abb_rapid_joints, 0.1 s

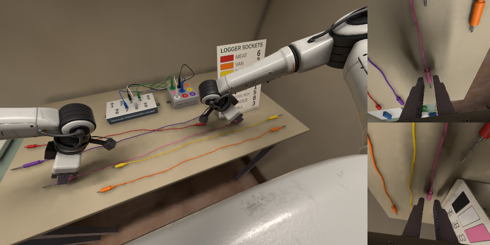R joints 108 40 -131 110 -106 99 -24, 426 -389 884, 3 -70 -71, 100 5 0, 21. L joints 107 31 -124 112 -93 98 -11, 396 295 883, -3 61 -79, -100 -4 0, 21. Torso joints 338. Base. Camera 143 -26 1303, 61 -22 -76, -34 -94 0
T_ROB_R: MoveAbsJ [108.0,40.1,-131.0,110.4,-105.8,98.5,-24.3], vmax, fine, tool0;
T_ROB_R: g_MoveTo 20.7;
T_ROB_L: MoveAbsJ [106.6,31.4,-124.1,111.9,-92.9,98.4,-11.4], vmax, fine, tool0;
T_ROB_L: g_MoveTo 20.7;
Set_torso [337.9];
Set_base [0.0,0.0,0.0];

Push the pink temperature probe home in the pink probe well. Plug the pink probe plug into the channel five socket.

T_ROB_R: MoveAbsJ [105.5,39.0,-131.6,109.2,-107.3,97.6,-22.8], vmax, fine, tool0;
T_ROB_L: MoveAbsJ [104.5,30.4,-125.0,111.1,-94.5,97.3,-10.3], vmax, fine, tool0;
